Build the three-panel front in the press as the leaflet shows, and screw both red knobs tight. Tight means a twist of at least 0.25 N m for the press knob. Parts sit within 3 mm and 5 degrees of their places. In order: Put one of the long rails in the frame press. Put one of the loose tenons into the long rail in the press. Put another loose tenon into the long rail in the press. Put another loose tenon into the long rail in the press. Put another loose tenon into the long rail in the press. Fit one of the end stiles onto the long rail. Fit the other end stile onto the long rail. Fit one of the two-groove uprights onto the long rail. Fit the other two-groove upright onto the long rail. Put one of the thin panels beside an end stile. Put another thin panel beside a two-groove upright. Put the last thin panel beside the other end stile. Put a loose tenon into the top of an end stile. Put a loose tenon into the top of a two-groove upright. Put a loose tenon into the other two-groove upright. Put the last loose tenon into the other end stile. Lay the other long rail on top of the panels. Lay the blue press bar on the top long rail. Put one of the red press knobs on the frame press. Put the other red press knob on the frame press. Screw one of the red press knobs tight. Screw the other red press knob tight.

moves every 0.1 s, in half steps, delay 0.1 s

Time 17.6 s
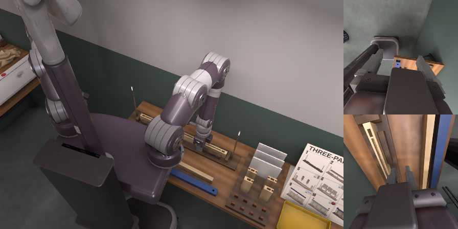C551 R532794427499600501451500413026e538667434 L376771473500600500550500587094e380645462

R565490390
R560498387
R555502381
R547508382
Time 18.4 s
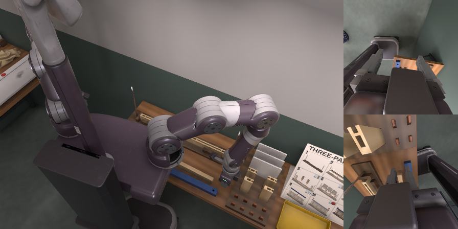C551 R555794381499600502451501413026e566667380 L376771473500600500550500587094e380645462

R529544436
R522546464
R515540484
R507526493
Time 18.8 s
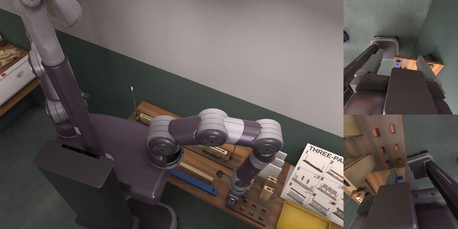C551 R561802367499600501451501413026e567675365 L376771473500600500550500587094e380645462

hold
R501500499499500499500
hold
hold
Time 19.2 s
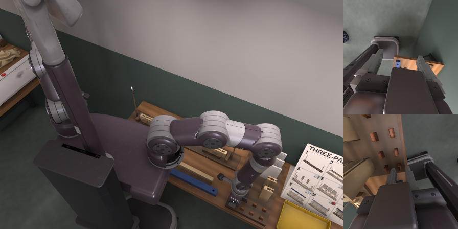C551 R562806366500600500451500413026e567678365 L376771473500600500550500587094e380645462

hold
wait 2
R497498500
R496498501
hold
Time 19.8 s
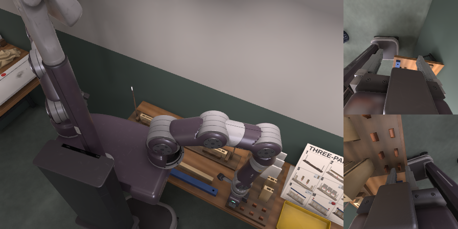C551 R562806366500600500451500413026e567678365 L376771473500600500550500587094e380645462

hold
R494512505
R492524509
R494528508
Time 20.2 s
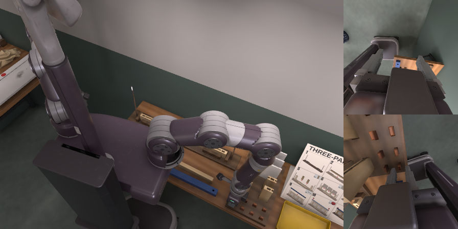C551 R561808367500600500451500413026e567679366 L376771473500600500550500587094e380645462

R497524503
R499516501
R499504499500500500474
hold
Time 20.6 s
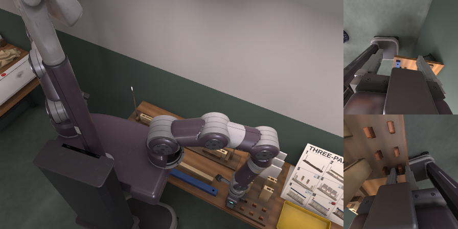C551 R561812368500600500451500413026e568685367 L376771473500600500550500587094e380645462

hold
hold
R500496500
R500480500
R499458501
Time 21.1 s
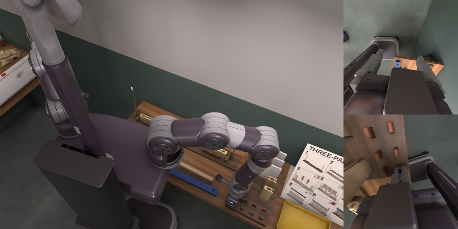C551 R561812368500600500451500413007e568684367 L376771473500600500550500587094e380645462

R497432503
R494418508
R484424527
R473442551
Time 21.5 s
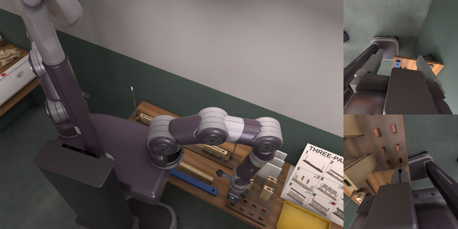C551 R561799369500600500451500413007e567672368 L376771473500600500550500587094e380645462

R460468579
R451488601
R446498613
R445500616
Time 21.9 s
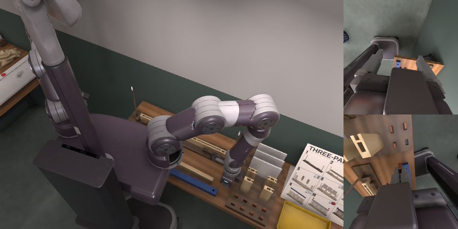C551 R554791383500600499451499413007e564664386 L376771473500600500550500587094e380645462

R457500619
R475500622
R505500619
R532500611
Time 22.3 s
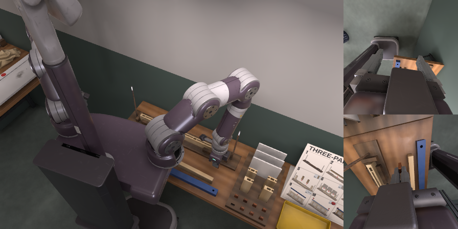C551 R545792408500600498451499413007e554664414 L376771473500600500550500587094e380645462

R545510592
R544520568
R536526543
R524526524
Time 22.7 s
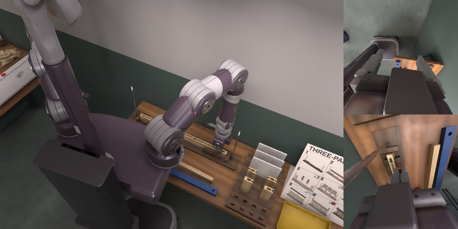C551 R553794428499600499451499413007e549666424 L376771473500600500550500587094e380645462

R511516509
hold
hold
hold
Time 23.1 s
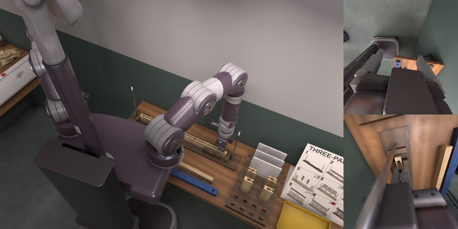C551 R556798431500600500451499413007e549671425 L376771473500600500550500587094e380645462

hold
hold
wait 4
R504500502
R507502505
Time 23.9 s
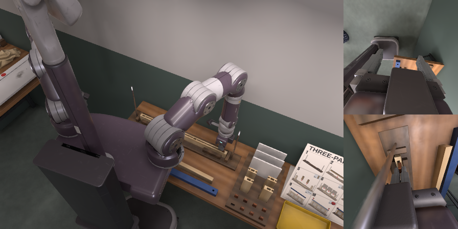C551 R556798431500600500451500413007e549671425 L376771473500600500550500587094e380645462

R504506502
R500510500
R499510499
R499510499
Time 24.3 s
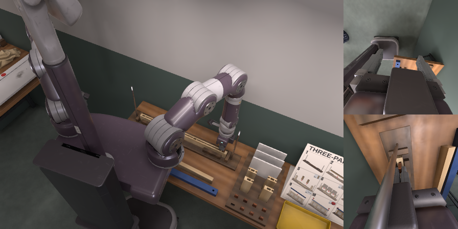C551 R557800432500600500451499413007e549672425 L376771473500600500550500587094e380645462

R499510499
R499510499
R499510499
R500510497
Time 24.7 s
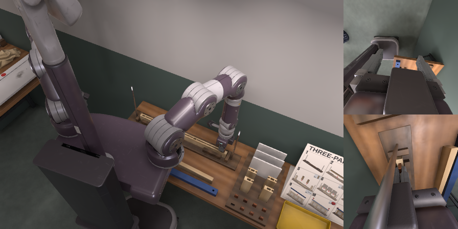C551 R557802432500600500451500413007e550675425 L376771473500600500550500587094e380645462

R501510499
R500508500
R499504499
hold
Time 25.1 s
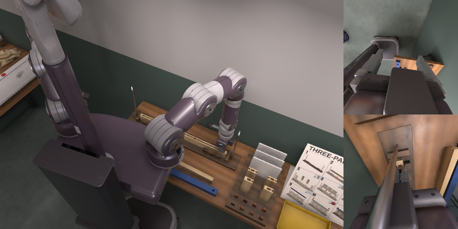C551 R557805432500600500451500413007e550677425 L376771473500600500550500587094e380645462

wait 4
R500498497
hold
hold
R500500497500500500514
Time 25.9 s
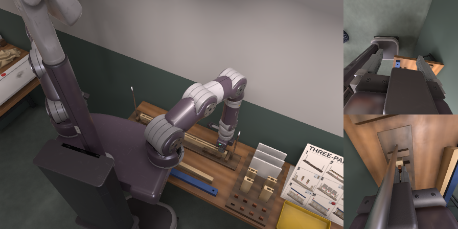C551 R557804432500600500451500413007e550677425 L376771473500600500550500587094e380645462

hold
hold
hold
hold
R499484499
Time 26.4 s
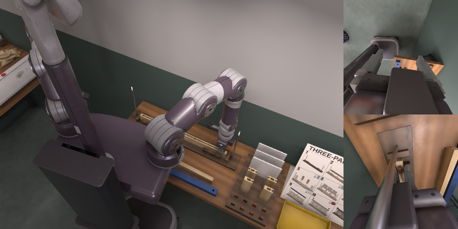C551 R557805432500600500451499413021e550677425 L376771473500600500550500587094e380645462

R497464497
R487450485
R470444470500500500505
R456452442
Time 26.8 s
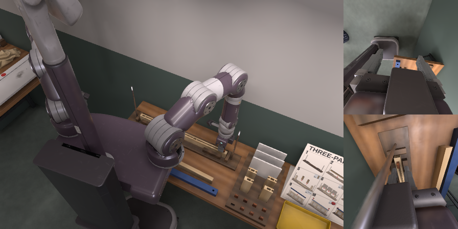C551 R555797430500600500451500413021e549671425 L376771473500600500550500587094e380645462

R447468411
R459484386
R483494373
R513502370
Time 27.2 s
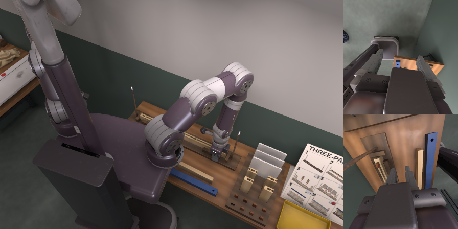C551 R547791411500600500451500413026e551663417 L376771473500600500550500587094e380645462

R542508376
R559512377
R566512382
R566514385
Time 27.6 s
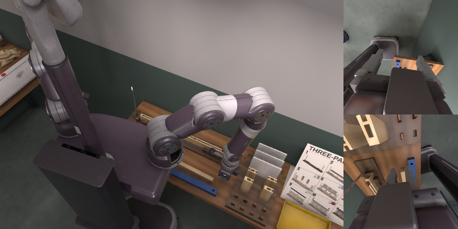C551 R556793386499600501451501413026e563665390 L376771473500600500550500587094e380645462

R565514390
R557524408
R546538435
R532546461e520548469 Le501500499
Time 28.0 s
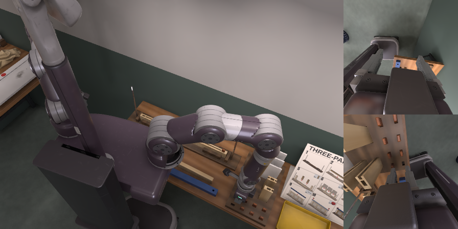C551 R568797365499600501451500413026e566668366 L376771473500600500550500587094e380645462

R522544480e517546482
R512532492e509530495
Re503516500
hold
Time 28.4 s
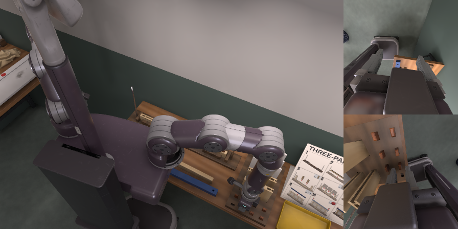C551 R572806361499600500451500413026e568677362 L377771473500600500550500587094e381645462

hold
hold
hold
hold
hold
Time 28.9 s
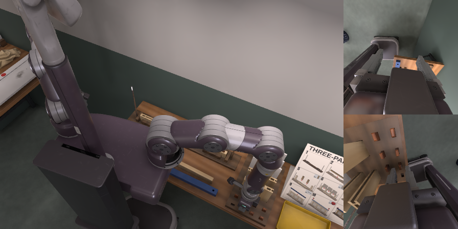C551 R572805361500600500451500413026e568678362 L376771473500600500550500587094e381645462

R499498499
hold
R499498501
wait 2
R499502499
R500514500
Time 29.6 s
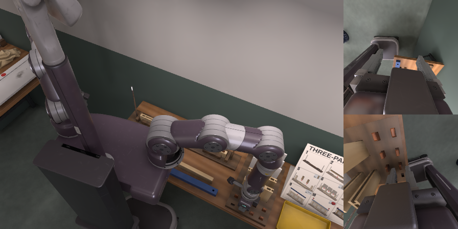C551 R572805361500600500451500413026e568678362 L376771473500600500550500587094e381645462

R501526501
R501530501
R500526500
R499514499
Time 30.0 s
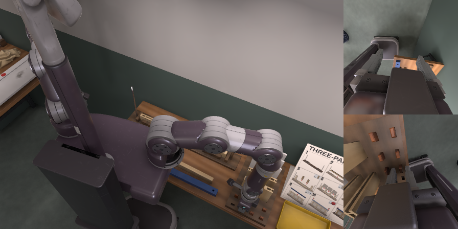C551 R572810362499600500451500413026e568682362 L376771473500600500550500587094e381645462

R499504499499500499474
hold
hold
hold
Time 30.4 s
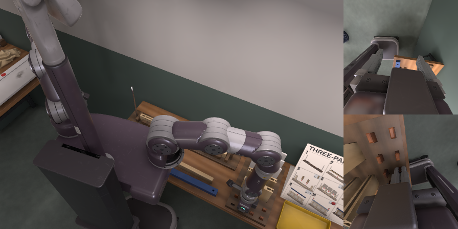C551 R572812361500600500451500413007e569685362 L376771473500600500550500587094e381645462

R500494500
R500478500
R497456500
R496430504
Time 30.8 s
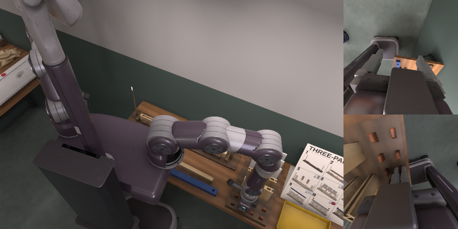C551 R573809361500600499451499413007e569683362 L376771473500600500550500587094e381645462

R492414509
R479422530501500501500
R466444555
R453470582
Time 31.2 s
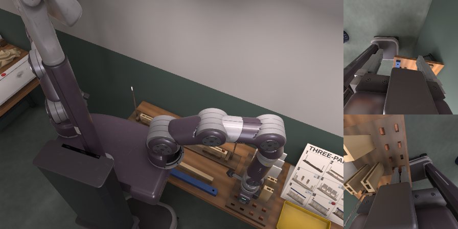C551 R570794366500600499451500413007e567667365 L376771473500600500550500587094e381645462

R442490603
R434500613
R433502614
R433502614
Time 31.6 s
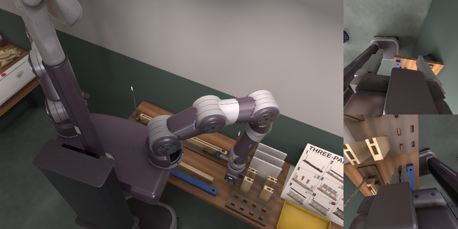C551 R558791387500600498451499413007e565664385 L376771473500600500550500587094e381645462

R431500615
R433500614
R433500617
R434500615
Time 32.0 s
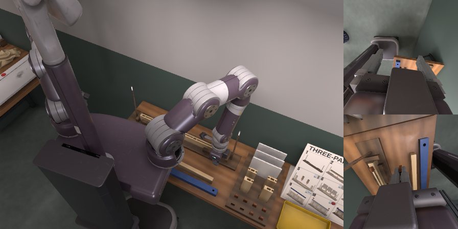C551 R544792411500600498451499413007e555665414 L376771473500600500550500587094e381645462

R434500613
R439502609
R443504602
R456512585
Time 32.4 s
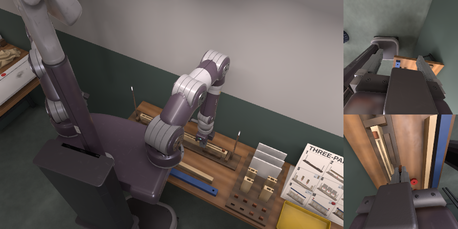C551 R531792434501600498451499413007e535664436 L376771473500600500550500587094e381645462

R465520569
R476524551
R484522536
R492514518
